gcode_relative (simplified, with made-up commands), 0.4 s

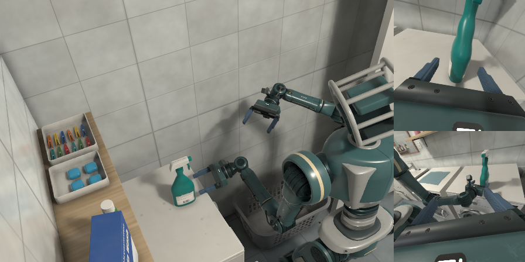R 451 142 279, -45 84 -29, 88 47 -1, 110. L 430 455 93, 16 96 -22, 98 -17 -3, 92. Camera -546 814 1332, 70 -27 -66, -43 -90 -9

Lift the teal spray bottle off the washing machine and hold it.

T1 G91 G1 X0.1 Y0.0 Z0.0
T2 G91 G1 X10.3 Y52.2 Z-9.5 A0.0 B-0.2 C0.3 S85.0
